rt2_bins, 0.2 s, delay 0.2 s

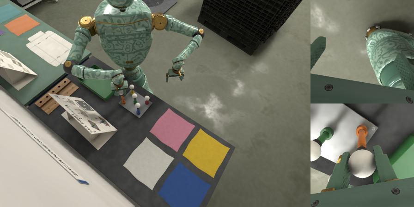R 429 -87 160, -1 -1 -100, 1 -100 1, 35. L 322 340 100, 0 0 -100, 0 -100 0, 110. Base. Camera 1107 8 1227, -46 11 -88, 16 99 4

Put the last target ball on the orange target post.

0 128 128 126 128 128 128 253 128 128 128 128 128 128 0 128 128 128
